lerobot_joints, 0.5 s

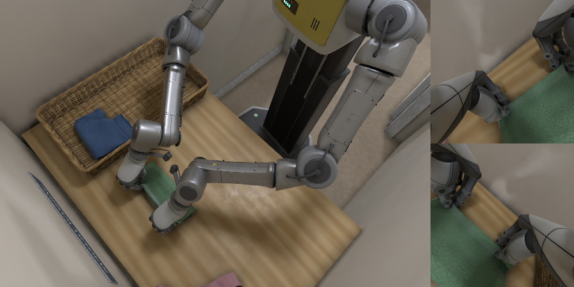R joints 50 8 -62 52 24 -49 48, 744 8 26, -6 -2 -100, 97 25 -6, 0, tips 17 41 135, 30 54 136, 6 57 137, -11 51 131. L joints 41 26 -57 69 20 -56 60, 734 170 27, -6 0 -100, -100 -5 6, 0, tips 17 -40 134, 24 -57 136, 5 -57 136, -11 -51 132. Torso joints 872. Base. Camera 809 440 1089, -31 -34 -89, -80 60 6
{"right_j1.pos": 49.7, "right_j2.pos": 8.4, "right_j3.pos": -62.0, "right_j4.pos": 52.2, "right_j5.pos": 24.4, "right_j6.pos": -49.0, "right_j7.pos": 48.1, "right_grip.pos": 0, "right_thumb_x.pos": 16.8, "right_thumb_y.pos": 40.6, "right_thumb_z.pos": 135.2, "right_index_x.pos": 30.0, "right_index_y.pos": 53.8, "right_index_z.pos": 135.6, "right_middle_x.pos": 5.9, "right_middle_y.pos": 57.1, "right_middle_z.pos": 136.8, "right_ring_x.pos": -11.0, "right_ring_y.pos": 51.4, "right_ring_z.pos": 131.0, "left_j1.pos": 40.6, "left_j2.pos": 26.0, "left_j3.pos": -57.2, "left_j4.pos": 69.3, "left_j5.pos": 20.2, "left_j6.pos": -55.6, "left_j7.pos": 59.7, "left_grip.pos": 0, "left_thumb_x.pos": 16.8, "left_thumb_y.pos": -40.2, "left_thumb_z.pos": 134.5, "left_index_x.pos": 24.5, "left_index_y.pos": -56.9, "left_index_z.pos": 136.1, "left_middle_x.pos": 5.2, "left_middle_y.pos": -56.8, "left_middle_z.pos": 136.4, "left_ring_x.pos": -11.4, "left_ring_y.pos": -51.4, "left_ring_z.pos": 131.5, "t1.pos": 872.0, "forward.pos": 0.0, "left.pos": 0.0, "turn_left.pos": 0.0}

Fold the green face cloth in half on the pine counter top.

{"right_j1.pos": 48.2, "right_j2.pos": 13.0, "right_j3.pos": -59.9, "right_j4.pos": 65.8, "right_j5.pos": 22.8, "right_j6.pos": -57.6, "right_j7.pos": 49.9, "right_grip.pos": 0, "right_thumb_x.pos": 20.7, "right_thumb_y.pos": 70.2, "right_thumb_z.pos": 122.3, "right_index_x.pos": 21.4, "right_index_y.pos": 38.6, "right_index_z.pos": 129.1, "right_middle_x.pos": 6.1, "right_middle_y.pos": 46.9, "right_middle_z.pos": 131.2, "right_ring_x.pos": -11.0, "right_ring_y.pos": 51.5, "right_ring_z.pos": 131.3, "left_j1.pos": 40.0, "left_j2.pos": 30.0, "left_j3.pos": -56.3, "left_j4.pos": 80.5, "left_j5.pos": 20.3, "left_j6.pos": -63.0, "left_j7.pos": 61.6, "left_grip.pos": 0, "left_thumb_x.pos": 19.8, "left_thumb_y.pos": -66.9, "left_thumb_z.pos": 122.9, "left_index_x.pos": 21.3, "left_index_y.pos": -41.5, "left_index_z.pos": 129.5, "left_middle_x.pos": 5.4, "left_middle_y.pos": -46.7, "left_middle_z.pos": 131.2, "left_ring_x.pos": -11.4, "left_ring_y.pos": -51.8, "left_ring_z.pos": 131.4, "t1.pos": 871.6, "forward.pos": 0.1, "left.pos": 0.0, "turn_left.pos": 0.0}
